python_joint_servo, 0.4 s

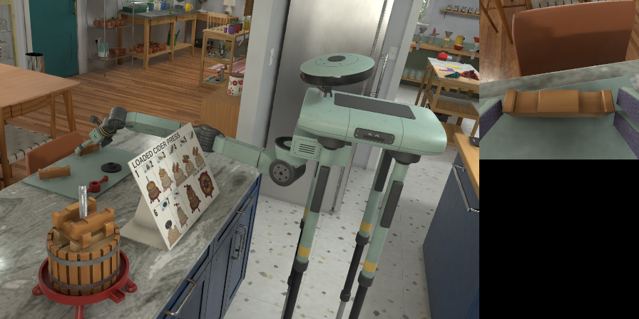R joints 20 91 -77 42 -126 66 41, 1079 -40 33, 65 -19 -74, -28 -96 0, 120. Torso joints 618. Base. Camera 176 1446 808, 15 -90 -41, -97 -22 13
arm.servo_j([0.348, 1.590, -1.346, 0.732, -2.193, 1.155, 0.720])
arm.gripper.move(0.120)
torso.move(0.618)
base.move(0.000, 0.000, 0.000)

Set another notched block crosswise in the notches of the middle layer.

arm.servo_j([0.341, 1.593, -1.346, 0.719, -2.190, 1.161, 0.711])
arm.gripper.move(0.073)
